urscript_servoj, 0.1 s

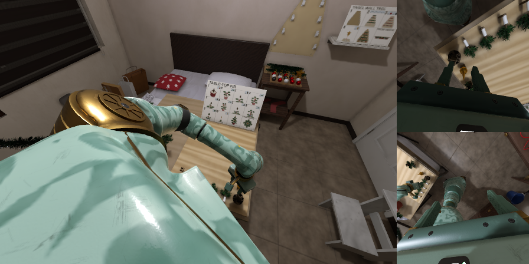R joints 126 54 -94 116 -106 128 -161, 338 -235 650, 0 0 -100, 0 -100 0, 110. L joints 44 38 -83 99 77 -89 -96, 339 177 170, -2 0 -100, 11 99 0, 42. Torso joints 564. Base. Head 56 49. Camera 60 65 820, 37 55 -75, 83 -56 0
servoj([2.1933, 0.9390, -1.6421, 2.0267, -1.8553, 2.2390, -2.8123]) # right
rq_move(0) # right
servoj([0.7594, 0.6704, -1.4502, 1.7311, 1.3360, -1.5507, -1.6759]) # left
rq_move(159) # left
set_torso([0.564])
set_base([0.000, 0.000, 0.0000])
set_head([0.9822, 0.8470])

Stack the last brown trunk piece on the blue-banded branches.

servoj([2.1927, 0.9388, -1.6412, 2.0271, -1.8544, 2.2386, -2.8110]) # right
servoj([0.7335, 0.5660, -1.4577, 1.5883, 1.2660, -1.4771, -1.7532]) # left
